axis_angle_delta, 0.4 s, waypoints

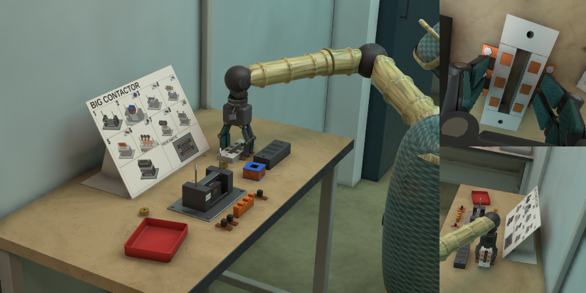R 743 -232 24, 0 0 -100, 100 -8 0, 74. Camera -101 1670 937, 39 -83 -40, -90 -44 1

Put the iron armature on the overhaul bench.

position: -0.3 0.5 1.9
